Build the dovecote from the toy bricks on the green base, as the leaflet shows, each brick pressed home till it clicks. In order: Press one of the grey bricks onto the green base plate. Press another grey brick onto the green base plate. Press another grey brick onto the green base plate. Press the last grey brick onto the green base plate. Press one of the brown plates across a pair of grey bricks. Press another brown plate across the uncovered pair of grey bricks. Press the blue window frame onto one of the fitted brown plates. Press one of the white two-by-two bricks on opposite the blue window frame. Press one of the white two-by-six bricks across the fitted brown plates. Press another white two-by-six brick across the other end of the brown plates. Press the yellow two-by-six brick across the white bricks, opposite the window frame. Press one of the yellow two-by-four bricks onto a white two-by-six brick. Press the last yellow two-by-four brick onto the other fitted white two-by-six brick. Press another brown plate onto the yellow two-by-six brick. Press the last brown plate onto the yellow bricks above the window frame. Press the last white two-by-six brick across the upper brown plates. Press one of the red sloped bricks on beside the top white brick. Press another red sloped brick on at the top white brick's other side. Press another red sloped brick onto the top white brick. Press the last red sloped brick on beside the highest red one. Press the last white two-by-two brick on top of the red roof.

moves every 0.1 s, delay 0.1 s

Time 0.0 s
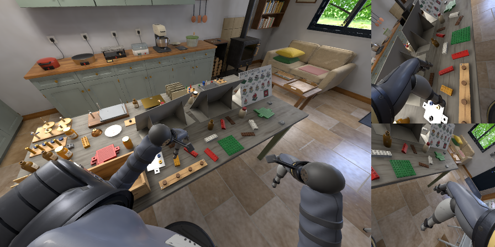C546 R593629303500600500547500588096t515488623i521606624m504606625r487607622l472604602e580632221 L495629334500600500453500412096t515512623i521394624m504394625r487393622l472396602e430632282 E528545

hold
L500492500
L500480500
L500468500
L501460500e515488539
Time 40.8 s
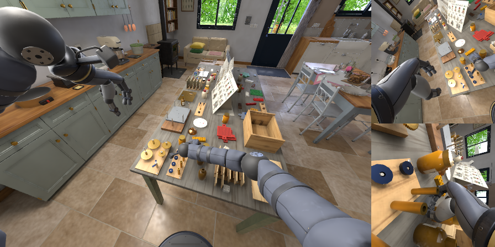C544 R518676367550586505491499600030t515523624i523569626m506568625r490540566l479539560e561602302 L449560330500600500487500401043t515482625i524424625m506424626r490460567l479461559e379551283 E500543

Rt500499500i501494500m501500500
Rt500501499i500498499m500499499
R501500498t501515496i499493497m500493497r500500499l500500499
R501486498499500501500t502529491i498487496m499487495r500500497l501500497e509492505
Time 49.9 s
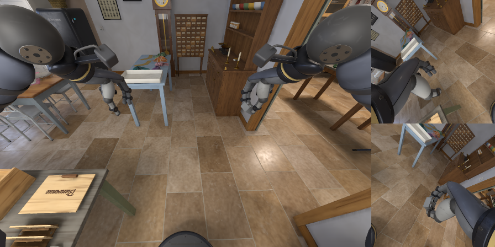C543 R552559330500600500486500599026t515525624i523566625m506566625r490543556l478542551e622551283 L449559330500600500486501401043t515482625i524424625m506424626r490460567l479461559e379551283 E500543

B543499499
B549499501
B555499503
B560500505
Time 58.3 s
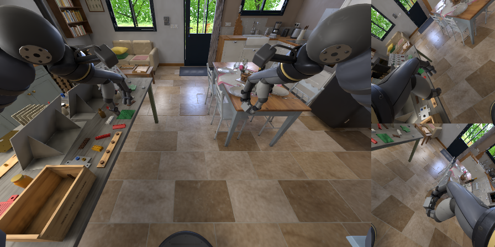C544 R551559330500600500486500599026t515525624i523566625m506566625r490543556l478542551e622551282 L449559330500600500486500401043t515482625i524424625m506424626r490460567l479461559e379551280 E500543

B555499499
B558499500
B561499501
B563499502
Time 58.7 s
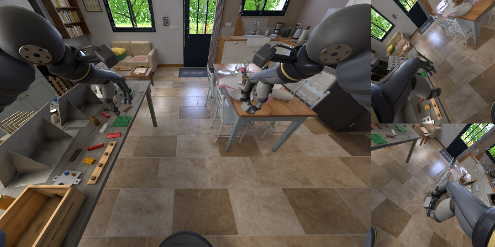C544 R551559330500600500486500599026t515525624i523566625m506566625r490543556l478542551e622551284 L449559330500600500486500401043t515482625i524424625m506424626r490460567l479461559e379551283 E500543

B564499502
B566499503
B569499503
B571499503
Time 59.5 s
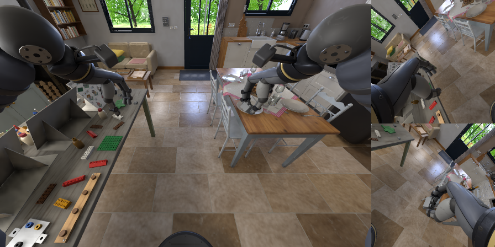C544 R551559330500600500486500599026t515525624i523566625m506566625r490543556l478542551e622551284 L449559330500600500486500401043t515482625i524424625m506424626r490460567l479461559e379551283 E500543

B576500501
B576500501
B577500501
B577500501
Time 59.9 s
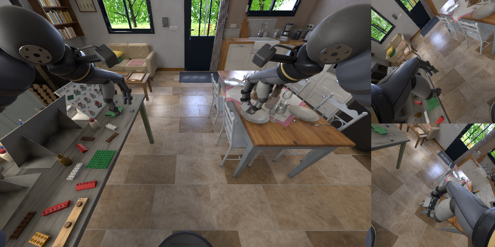C544 R551559330500600500486500599026t515525624i523566625m506566625r490543556l478542551e621551284 L449559330500600500486500401043t515482625i524424625m506424626r490460567l479461559e379551283 E500543

B577500501
B577500501
Rt501525492i499489497 B577500501
B576500501
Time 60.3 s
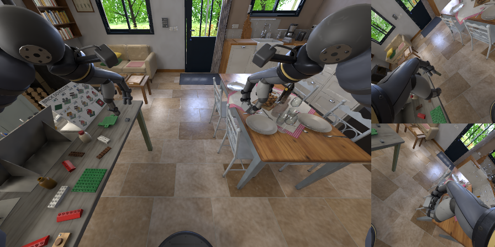C544 R551559330500600500486500599026t515525624i523566625m506566625r490543556l478542551e622551284 L449559330500600500486500401043t515482625i524424625m506424626r490460567l479461559e379551283 E500543

B575500501
B574500501
B573500501
B572500501
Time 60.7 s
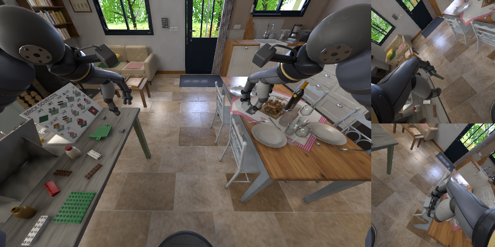C544 R551559330500600500486500599026t515525624i523566625m506566625r490543556l478542551e622551284 L449559330500600500486500401043t515482625i524424625m506424626r490460567l479461559e379551283 E500543

B571500501
B570500501
B568500501
B565500501
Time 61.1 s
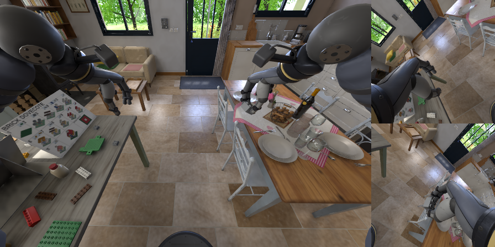C544 R551559330500600500486500599026t515525624i523566625m506566625r490543556l478542551e622551280 L449559330500600500486500401043t515482625i524424625m506424626r490460567l479461559e379551279 E500543

B563500501
B561500500
B559500500
B556500501
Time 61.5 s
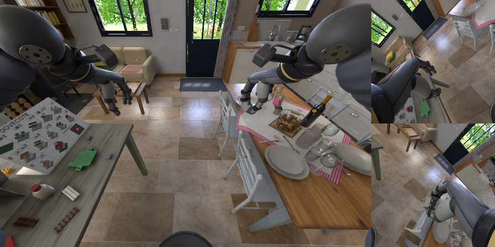C544 R551559330500600500486500599026t515525624i523566625m506566625r490543556l478542551e622551281 L449559330500600500486500401043t515482625i524424625m506424626r490460567l479461559e379551280 E500543

B554500501
B551500501
B548500500
B545500500
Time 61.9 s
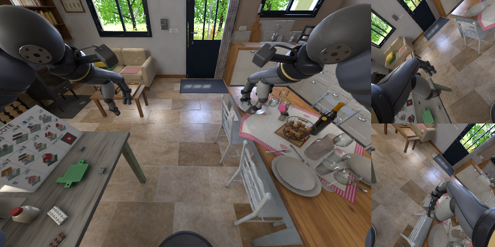C544 R551559330500600500486500599026t515525624i523566625m506566625r490543556l478542551e622551281 L449560330500600500486500401043t515482625i524424625m506424626r490460567l479461559e379551280 E500543

B542500500
B538500501
B535500501
B532500500
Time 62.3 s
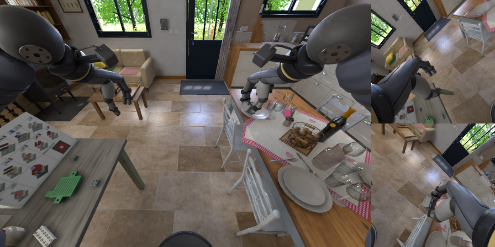C544 R551559330500600500486500599026t515525624i523566625m506566625r490543556l478542551e622551284 L449560330500600500486500401043t515482625i524424625m506424626r490460567l479461559e379551282 E500543

B528500500
B524500500
B521500500
B517500500
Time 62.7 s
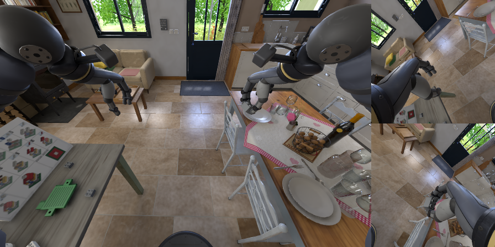C544 R551559330500600500486500599026t515525624i523566625m506566625r490543556l478542551e622551284 L449560330500600500486500401043t515482625i524424625m506424626r490460567l479461559e379551282 E500543

B514500500
B510500500
B506500500
hold
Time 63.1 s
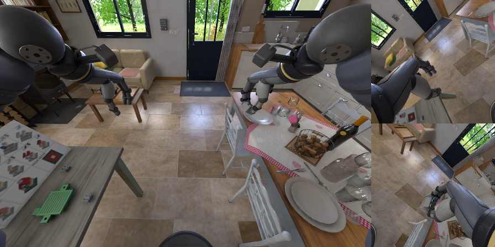C544 R551559330500600500486500599026t515525624i523566625m506566625r490543556l478542551e622551283 L449560330500600500486500401043t515482625i524424625m506424626r490460567l479461559e379551282 E500543

B501500502
B501500507
Rt503525492 B502500514
B503500520
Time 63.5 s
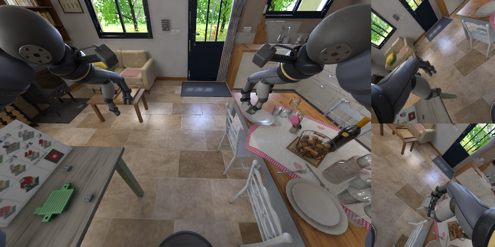C543 R551559330500600500486500599026t515525624i523566625m506566625r490543556l478542551e621551284 L449559330500600500486500401043t515482625i524424625m506424626r490460567l479461559e379551283 E500543

B504500526
B504500532
R499500500 L499500499 B505500537
B506500542
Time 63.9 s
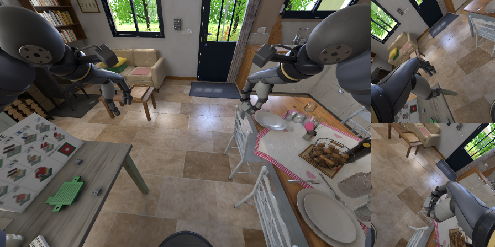C544 R551559330500600500486500599026t515525624i523566625m506566625r490543556l478542551e621551284 L449559330500600500486500401043t515482625i524424625m506424626r490460567l479461559e379551283 E500543

B507500547
R499500501 B507500552
B508500556
B509500561
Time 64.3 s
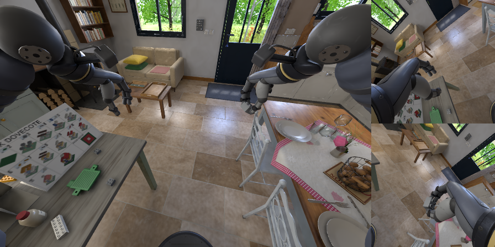C544 R551559330500600500486500599026t515525624i523566625m506566625r490543556l478542551e621551284 L449560330500600500486500401043t515482625i524424625m506424626r490460567l479461559e379551282 E500543

R499499499 L499500499 B509500565
B510501570
B510501573
R499500500 L499499500 B511501576
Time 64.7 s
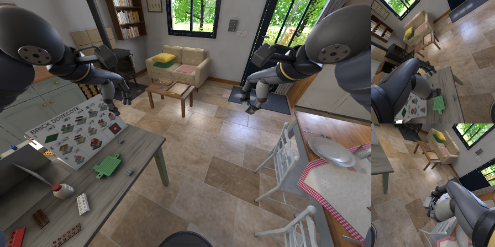C544 R551559330500600500486500599026t515525624i523566625m506566625r490543556l478542551e621551284 L449560330500600500486500401043t515482625i524424625m506424626r490460567l479461559e379551282 E500543

B511501578
B512501581
L499500499 B512501583
B512501585
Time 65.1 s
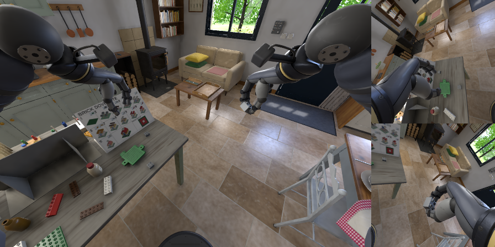C544 R551559330500600500486500599026t515525624i523566625m506566625r490543556l478542551e621551284 L449559330500600500486500401043t515482625i524424625m506424626r490460567l479461559e379551282 E500543

B512501586
B513501587
B513501588
L500500500 B512501588
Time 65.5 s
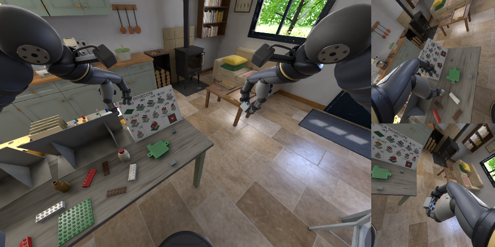C544 R551559330500600500486500599026t515525624i523566625m506566625r490543556l478542551e621551284 L449559330500600500486500401043t515482625i524424625m506424626r490460567l479461559e379551282 E500543

B512501588
B512501587
B512501586
B512501584
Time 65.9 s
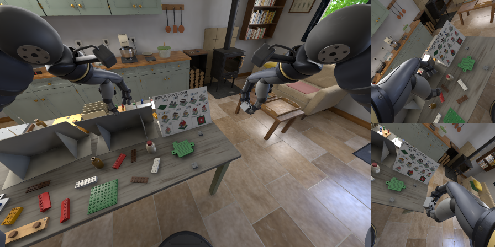C544 R551559330500600500486500599026t515525624i523566625m506566625r490543556l478542551e623551280 L449559330500600500486500401043t515482625i524424625m506424626r490460567l479461559e381551285 E500543

B512501583
B512501580
B511501578
B511501574
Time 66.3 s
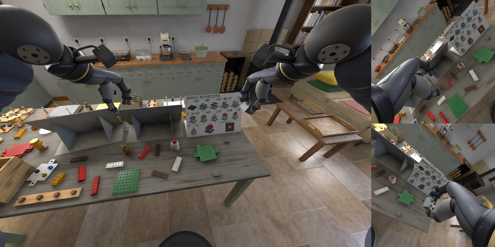C544 R551559330500600500486500599026t515525624i523566625m506566625r490543556l478542551e621551284 L449560330500600500486500401043t515482625i524424625m506424626r490460567l479461559e379551282 E500543

B510501571
B510501567
B509501564
B509501560
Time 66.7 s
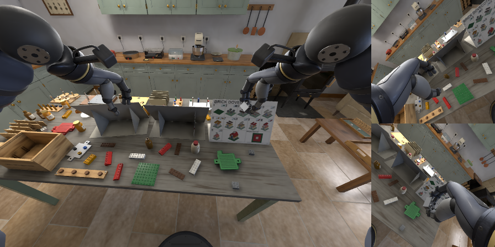C544 R551559330500600500486500599026t515525624i523566625m506566625r490543556l478542551e621551284 L449559330500600500486500401043t515482625i524424625m506424626r490460567l479461559e379551282 E500543

L501500500 B508501555
B507501550
B506501545
B506501540
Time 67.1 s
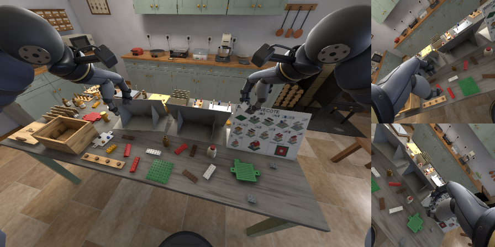C544 R551559330500600500486500599026t515525624i523566625m506566625r490543556l478542551e621551284 L449560330500600500486500401043t515482625i524424625m506424626r490460567l479461559e379551282 E500543

R501500499 B505500535
B504500529
B503500524
R501499499 B502500519
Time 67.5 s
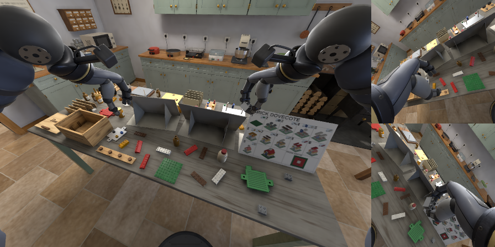C544 R551559330500600500486500599026t515525624i523566625m506566625r490543556l478542551e621551284 L449560330501600500486500401043t515482625i524424625m506424626r490460567l479461559e379551282 E500543

L501499499 B502500513
R501499499 L502499500 B501500507
hold
L501500500
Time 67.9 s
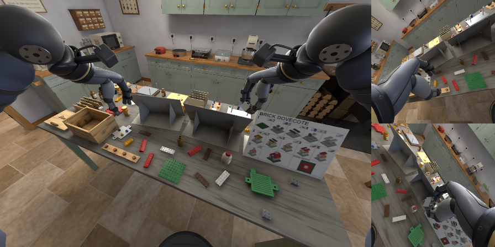C544 R551559330500600500486500599026t515525624i523566625m506566625r490543556l478542551e622551284 L450559330500600500486500401043t515482625i524424625m506424626r490460567l479461559e379551283 E500543

R501500499
hold
hold
hold
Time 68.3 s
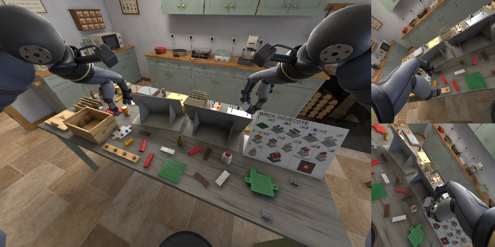C544 R551559330500600500486500599026t515525624i523566625m506566625r490543556l478542551e622551284 L449559330500600500486500401043t515482625i524424625m506424626r490460567l479461559e379551283 E500543

Rt501525492
hold
hold
R487513502502496499500
R474528505504492498500
